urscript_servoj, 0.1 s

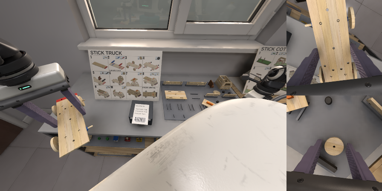R joints 21 126 -88 98 -41 36 -47, 94 -661 19, 0 0 -100, -10 -100 0, 56. L joints 119 26 -103 104 -64 85 73, 400 78 216, -1 0 -100, 1 100 0, 72. Torso joints 268. Base. Head -33 49. Camera 135 -43 499, 55 -36 -75, -55 -84 0
servoj([0.3639, 2.1970, -1.5313, 1.7113, -0.7198, 0.6239, -0.8286]) # right
rq_move(144) # right
servoj([2.0847, 0.4605, -1.7975, 1.8232, -1.1145, 1.4751, 1.2812]) # left
rq_move(112) # left
set_torso([0.268])
set_base([0.000, 0.000, 0.0000])
set_head([-0.5783, 0.8503])

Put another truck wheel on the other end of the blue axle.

rq_move(224) # right
rq_move(132) # left
set_base([0.000, 0.000, -0.0001])
